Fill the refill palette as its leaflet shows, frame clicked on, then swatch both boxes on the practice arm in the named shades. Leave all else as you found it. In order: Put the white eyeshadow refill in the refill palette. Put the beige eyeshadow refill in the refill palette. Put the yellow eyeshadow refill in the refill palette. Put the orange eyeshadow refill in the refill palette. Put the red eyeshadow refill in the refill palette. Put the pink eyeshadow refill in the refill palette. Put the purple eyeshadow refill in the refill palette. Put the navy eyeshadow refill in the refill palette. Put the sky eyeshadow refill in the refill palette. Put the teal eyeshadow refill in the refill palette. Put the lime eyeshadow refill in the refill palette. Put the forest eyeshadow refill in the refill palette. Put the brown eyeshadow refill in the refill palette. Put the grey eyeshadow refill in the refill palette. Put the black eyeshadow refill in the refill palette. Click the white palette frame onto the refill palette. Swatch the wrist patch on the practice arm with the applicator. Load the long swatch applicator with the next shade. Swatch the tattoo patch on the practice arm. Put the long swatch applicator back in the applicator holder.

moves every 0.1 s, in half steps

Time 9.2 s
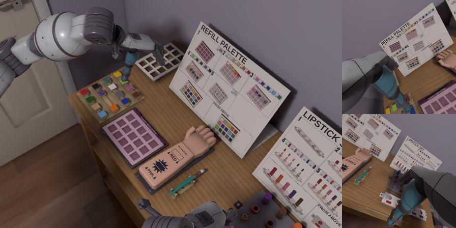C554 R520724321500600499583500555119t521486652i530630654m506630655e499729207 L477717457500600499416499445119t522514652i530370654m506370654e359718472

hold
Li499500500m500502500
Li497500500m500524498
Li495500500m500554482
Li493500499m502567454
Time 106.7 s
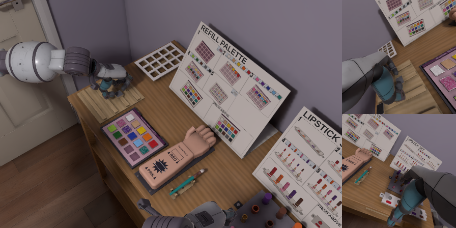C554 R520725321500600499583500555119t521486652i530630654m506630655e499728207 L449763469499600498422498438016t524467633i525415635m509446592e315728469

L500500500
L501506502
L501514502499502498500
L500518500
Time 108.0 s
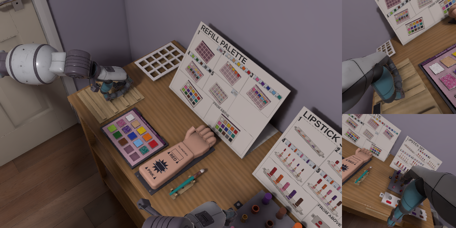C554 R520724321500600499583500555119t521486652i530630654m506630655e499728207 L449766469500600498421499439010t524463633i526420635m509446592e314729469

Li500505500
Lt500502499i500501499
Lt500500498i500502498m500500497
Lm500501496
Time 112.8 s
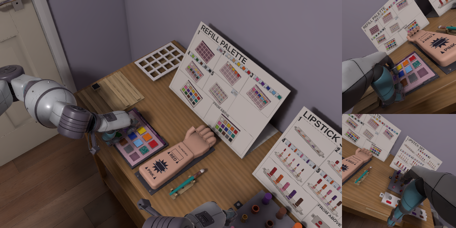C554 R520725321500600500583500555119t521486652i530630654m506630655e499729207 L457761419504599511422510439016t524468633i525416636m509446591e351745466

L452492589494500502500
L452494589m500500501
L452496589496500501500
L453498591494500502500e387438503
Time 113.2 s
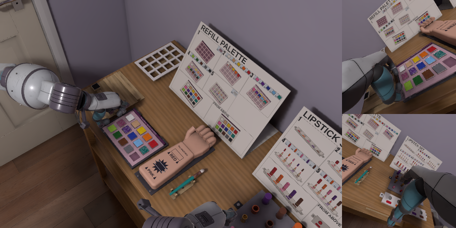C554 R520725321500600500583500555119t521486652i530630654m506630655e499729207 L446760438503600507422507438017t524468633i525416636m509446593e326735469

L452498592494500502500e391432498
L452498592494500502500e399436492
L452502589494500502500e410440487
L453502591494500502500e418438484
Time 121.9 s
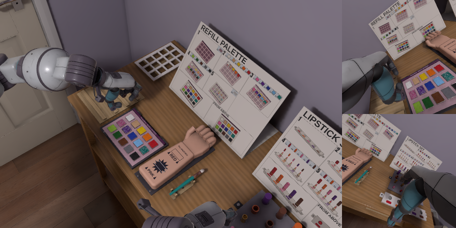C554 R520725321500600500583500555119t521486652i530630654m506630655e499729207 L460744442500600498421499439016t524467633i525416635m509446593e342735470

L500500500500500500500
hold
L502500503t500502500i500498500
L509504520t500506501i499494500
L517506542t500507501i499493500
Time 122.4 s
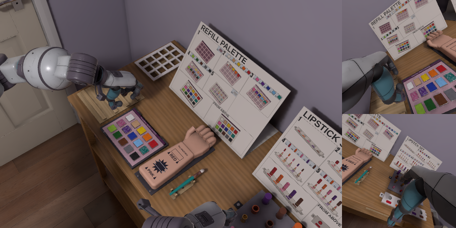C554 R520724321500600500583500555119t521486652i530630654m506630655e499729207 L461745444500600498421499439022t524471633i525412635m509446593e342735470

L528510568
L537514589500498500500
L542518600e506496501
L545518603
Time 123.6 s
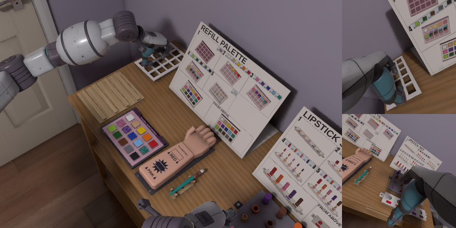C554 R520725321500600499583500555119t521486652i530630654m506630655e499729207 L487757507499600497422497437027t524474634i525409635m509446593e359734469

L530524572
L520522547
L510512522
L505502507
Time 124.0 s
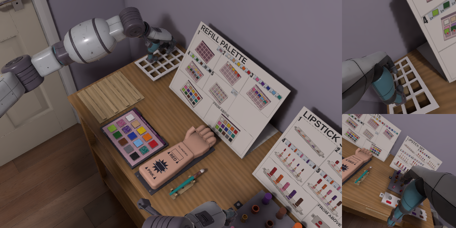C554 R520725321500600499583500555119t521486652i530630654m506630655e499729207 L491761516499600498422498437027t524474634i525409635m509446593e365734468

hold
hold
L502512499
L503524501
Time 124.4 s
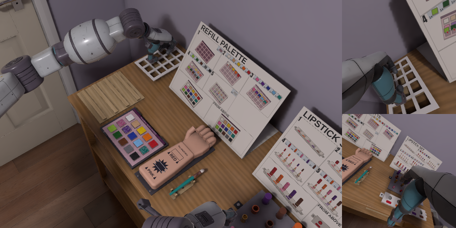C554 R520724321500600500583500555119t521486652i530630654m506630655e499729207 L491762516499600498422498437027t524474634i525409635m509446593e365735468

L503532501501500497500
L503532501
L500526500
L502514499
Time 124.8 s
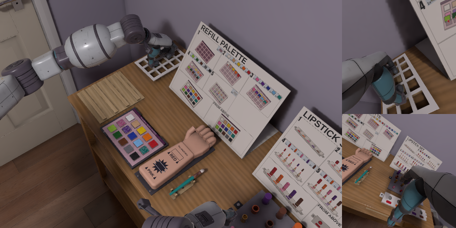C554 R520724321500600499583500555119t521486652i530630654m506630655e499729207 L492768516501600498422499437027t524474634i525409635m509446593e364738467

L502506499
L500506500
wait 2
Lt500496500i500504500
Lt500495500i501505500
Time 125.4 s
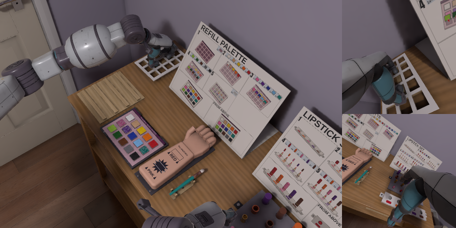C554 R520724321500600500583500555119t521486652i530630654m506630655e499729207 L492768516500600498422499437026t524474634i525410635m509446593e364738467

Lt500495500i501505500
Lt500496500i500499500
Lt500500499i500502499
L500504500t500498499i500504499m500500497
L500502500t500499499m500501496
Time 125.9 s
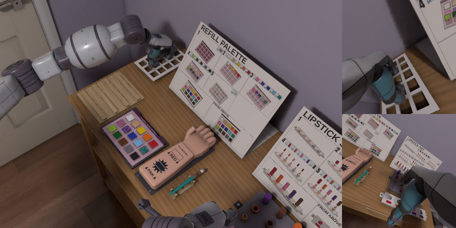C554 R520724321500600499583500555119t521486652i530630654m506630655e499729207 L492768516501600498422499437022t524472633i525412635m509446591e364738467

L500498500t501497499
L500492500i501504499m500500496
L500486500m500500496
L493478493500502500500t500496499m500500496
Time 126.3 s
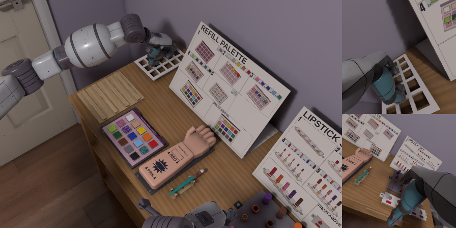C554 R520725321500600499583500555119t521486652i530630654m506630655e499729207 L492766516501600498422499437022t525472633i525413635m509446586e364738467

L477472482500508500500
L454472466500516500500i500504499m500499498e443490513
L431478450500526500500e415492515
L418488438500534500500e399496512
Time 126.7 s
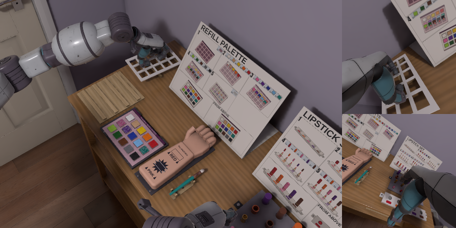C554 R520725321500600500583500555119t521486652i530630654m506630655e499729207 L481761507501600500414500449022t524471633i525413635m509445584e353736469

L414494433498540501500e395494507
L416498432497544499500
L419498429496546501500
L430498420497548502500
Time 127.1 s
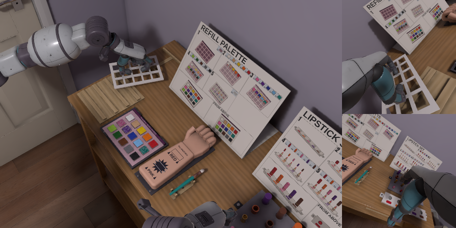C554 R520724321500600500583500555119t521486652i530630654m506630655e499729207 L463760492501600500402501479022t524471633i525413635m509445584e331734470

L447498410498550501500
L468500401496552501500
L486498395496552501500
L502496394498552501500e517508500
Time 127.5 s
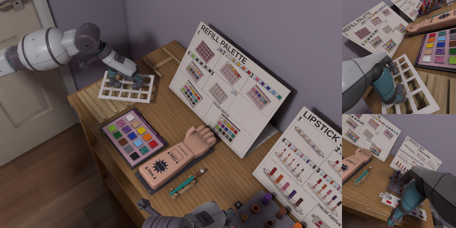C554 R520724321500600500583500555119t521486652i530630654m506630655e499729207 L458760471501600500401501516022t524471633i525413635m509445584e323734469

L513498393498552501500e537512501
L523498394498552501500e553520500
L526498394498550501500e562524498
L529498395498548501500
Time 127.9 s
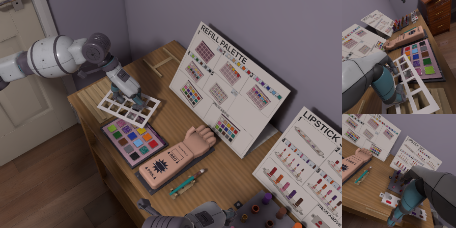C554 R520725321500600499583500555119t521486652i530630654m506630655e499728207 L462759449501600500414501551022t524471633i525413635m509445584e332737469

L530500396498544501500
L530502396497540499500
L527506399497538499500
L523512414498532501500
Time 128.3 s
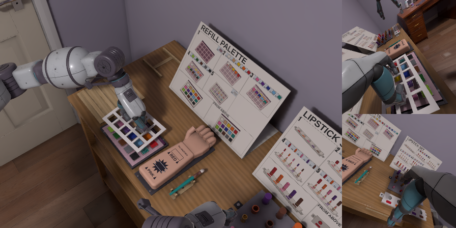C554 R520724321500600499583500555119t521486652i530630654m506630655e499729207 L468760427501600499433502574022t524471633i525413635m509445584e348743467

L517518437498522501500
L511520463498512501500e523510494
L504514485
hold
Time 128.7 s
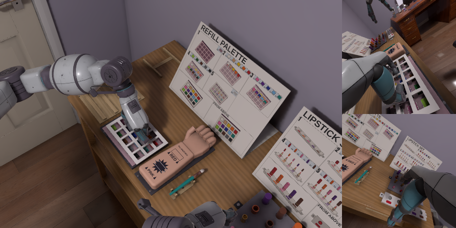C554 R520725321500600499583500555119t521486652i530630654m506630655e499729207 L470764420500600499439501579022t524471633i525413635m509445584e354746466

hold
hold
L488502501501500497500
L478504500501500494500
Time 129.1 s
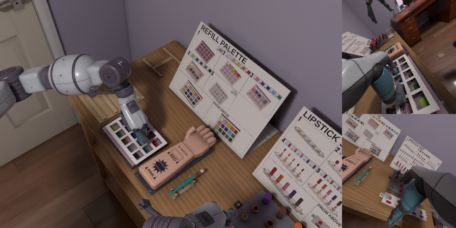C554 R520725321500600500583500555119t521486652i530630654m506630655e499729207 L469764420501600499439502579022t524471633i525413635m509445584e353746466

L480506499501500494500
L487508499501500494500
L496508501
L498504501502500499500
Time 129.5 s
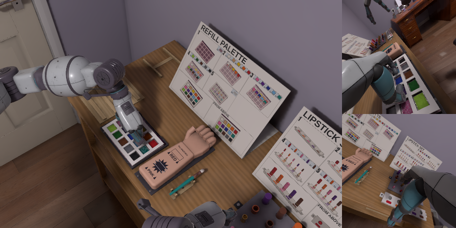C554 R520725321500600500583500555119t521486652i530630654m506630655e499729207 L466765420505600499439503579022t524471633i525413635m509445584e347747466

L499502503
hold
L498500504
L498500504
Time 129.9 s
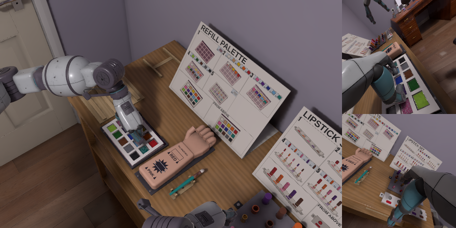C554 R520724321500600499583500555119t521486652i530630654m506630655e499729207 L466766421505600500439503579022t524471633i525413635m509445584e347746466

L498502501
L501502497
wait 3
Lt500498499i500502499
Lt499500500i500501500
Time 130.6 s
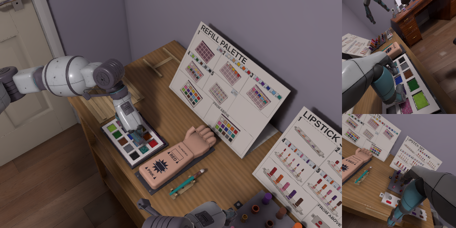C554 R520724321500600499583500555119t521486652i530630654m506630655e499729207 L466766420505600500439503579022t524471633i525413635m509445584e347747466

Lt500501500i500499500
hold
Lt500502500i500498500
Lt500502500
Lt500503500i499496500
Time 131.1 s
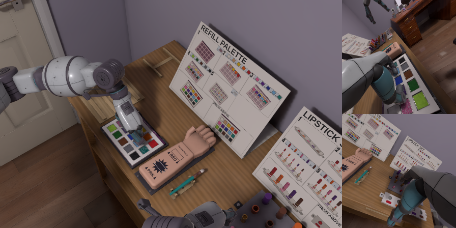C554 R520724321500600499583500555119t521486652i530630654m506630655e499729207 L466766420505600500439503579024t524473633i525412635m509445584e347747466

hold
L500498500
L500496500
L500492500t500499500m500500502
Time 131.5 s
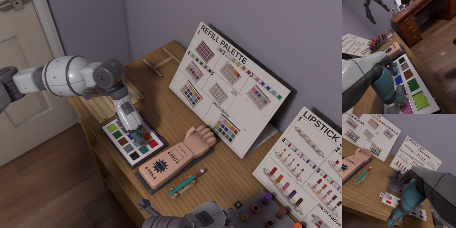C554 R520725321500600499583500555119t521486652i530630654m506630655e499729207 L466766420505600500439503579028t524475633i525409635m509445584e347746466

L500488500m500500505
L500488500i500501500m500500507
Lm500500506
Lm500500504
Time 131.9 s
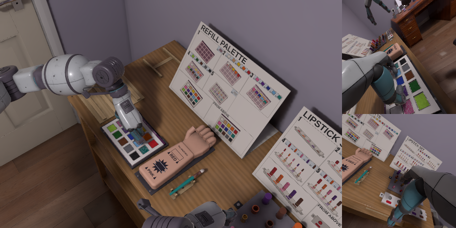C554 R520724321500600499583500555119t521486652i530630654m506630655e499729207 L466763420505600500439503579027t524474633i525409635m509445590e347746466

hold
hold
Lt500496500i500503500m500500501
Lt500495500i501505500
Lt500495500
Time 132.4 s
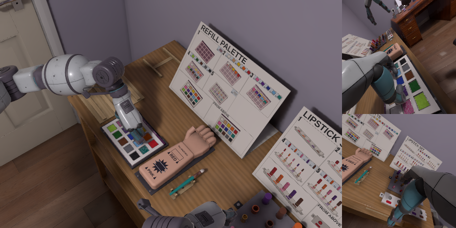C554 R520724321500600499583500555119t521486652i530630654m506630655e499729207 L466764420505600500439503579022t524472633i525412635m509446593e347746466

Li501505500
Lt500498500i500504500
Lt500498500
Lt500498500
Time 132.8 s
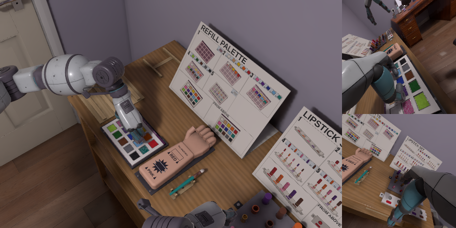C554 R520724321500600499583500555119t521486652i530630654m506630655e499729207 L466764420505600500439503579016t524468633i526418635m509446593e347746466

Lt500501500
Lt500499499i500503499m500500498
Lt500500499i500501501m499500500
Li500500501
Lt500497500i500502500m500500499
L501504502499500503500t500498501i500499500m500500501
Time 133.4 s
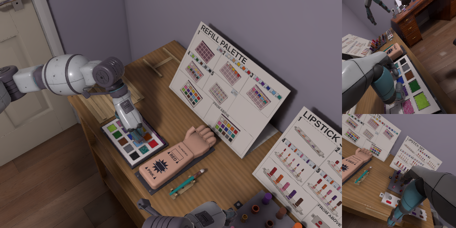C554 R520724321500600499583500555119t521486652i530630654m506630655e499729207 L466764420505600500439503579013t524466633i526420635m508446592e347746466

L502510503498500508500i500499500
L502514503498500511500m500500501
L501516502
L500518500
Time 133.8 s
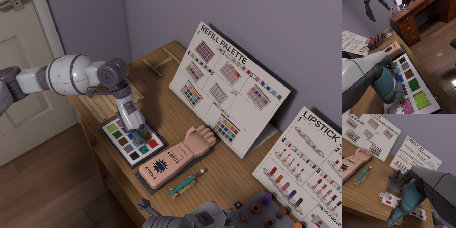C554 R520724321500600500583500555119t521486652i530630654m506630655e499729207 L466766421499600499439501579013t524465633i526419634m508446593e350746466

L498522501
L498528501
L498534501
L498538501t500500501i500499502
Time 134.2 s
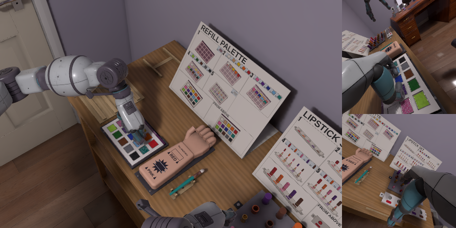C554 R520724320500600500583500555119t521486652i530630654m506630655e499729207 L466766421500600499438501579013t524465632i526418633m508446593e349747465

Lt500498500i500501501m500500499
Lt500496500i500503501m500501496
hold
Lm500500496
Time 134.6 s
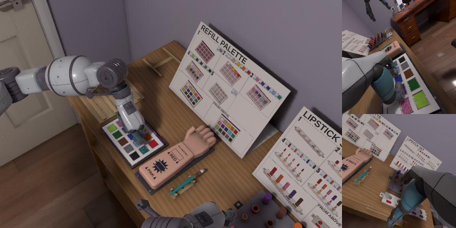C554 R520724320500600500583500555119t521486652i530630654m506630655e499729207 L466767421500600499438501579012t524465631i526418632m508446589e349747465

L500524500m500500498
L500510500t500499501i500501502m500500501
L500488500t500502502i499499503m500500504
L498466501t500503501i499497502m500499505
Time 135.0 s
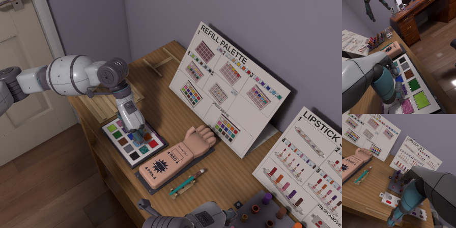C554 R520725321500600499583500555119t521486652i530630654m506630655e499729207 L466765421499600499438500579012t524465633i526418635m508446591e350747466

L498446501t500503501e511474509
L499436498e514470510
L500442500
L500458500
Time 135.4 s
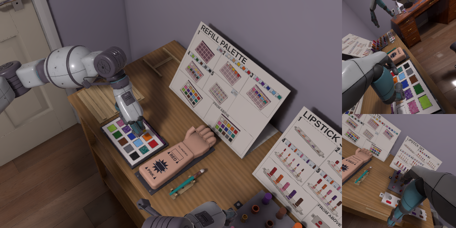C554 R520724321500600500583500555119t521486652i530630654m506630655e499729207 L466752421499600499439500579016t524467633i526416635m508445593e353741467

L500478500
L500490500
hold
hold
hold
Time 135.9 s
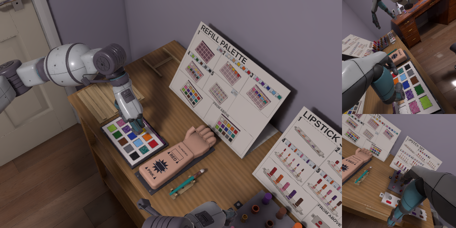C554 R520724321500600499583500555119t521486652i530630654m506630655e499729207 L466750421499600499439500579016t524467633i525416635m508445593e354740468

Le496488505
Le489468512
Le484454516
Le484450516
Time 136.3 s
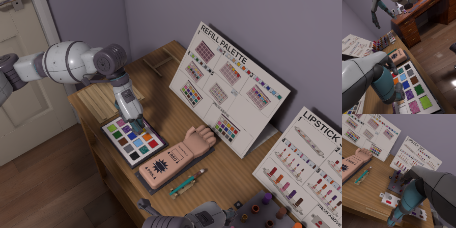C554 R520724321500600499583500555119t521486652i530630654m506630655e499729207 L466750421499600499439500579016t524467633i525416635m508445593e352734470

Le483452514
Le486452512
Le488452511
hold
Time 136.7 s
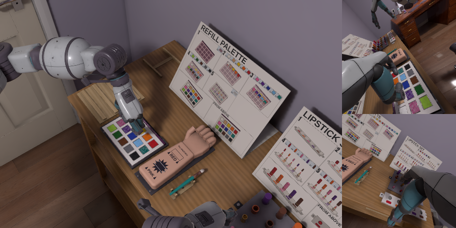C554 R520724321500600499583500555119t521486652i530630654m506630655e499728207 L466750421499600499439500579016t524467633i525416635m508445593e349724472

hold
hold
hold
Lt500502503i499497505m500501502
Lt501509513i499485516m499500519
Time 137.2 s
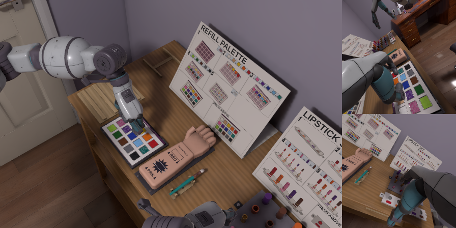C554 R520724321500600499583500555119t521486652i530630654m506630655e499729207 L466750421499600499439500579018t524468635i525414638m508446595e349723473

Lt501528520i500468519m498478546
Lt497537516i502465513m497438556
Lt499531507i505472502m498433540
Lt498520499i505487498
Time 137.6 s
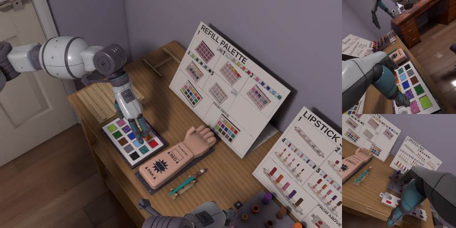C554 R520724321500600499583500555119t521486652i530630654m506630655e499729207 L466750421499600499439500579105t523506654i527375655m505386655e349723473

Lt499509498i504495498m500481500
Lt498506498m500488499
Lt499503499
L502500499t500495501i500497499m500503500
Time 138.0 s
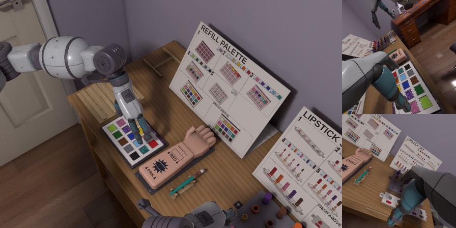C554 R520724321500600499583500555119t521486652i530630654m506630655e499729207 L466750421499600499439500579119t521513652i530376655m505370654e349723473

L511498488t500491501i500501499m501510500e514494500
L525496473t500488501i500504499m501512500e530494498
L541496454t500489500i500506499m500510500
L551498440t500489500i500505498m500510500
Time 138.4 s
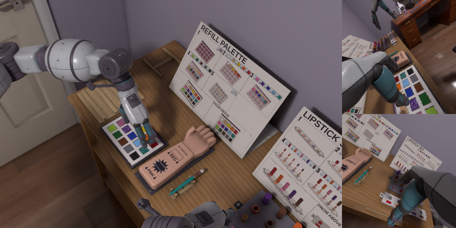C554 R520724321500600499583500555119t521486652i530630654m506630655e499728207 L472750414499600499439500579095t522499653i530383655m506385654e355723472

L556498434t500489500i500506499m500511500
L558498433t500489500i500507500m500511500e575502485
L558498433t500489500i500509500m500511500e575498482
L556498434500498500500t500489500i500511500m500511500
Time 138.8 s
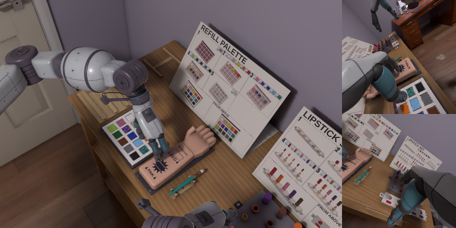C554 R520724321500600499583500555119t521486652i530630654m506630655e499728207 L485749399498600499438500579070t522486653i530392655m506399654e372724469

L556498434t500490500i500511500m500511500
L556500434t500491500i500511500m500511500
L558500433t500492500i500511500m500511500e573500471
L558500433t500492500i500511500m500511500e572496470
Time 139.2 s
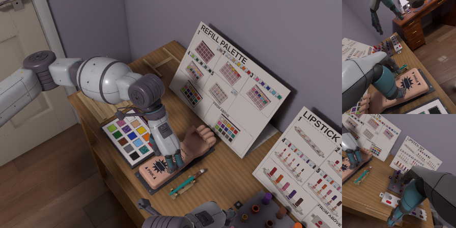C554 R520725321500600499583500555119t521486652i530630654m506630655e499729207 L497749385498600499438499578046t522475653i530406655m506412655e388724463

L556500434t500491500i500511500m500511500e568496468
L553502436t500491500i500511500m500505500e564500465
L545502449t500494500m500501500e552500469
L533504463t500498499i500502499m500502499
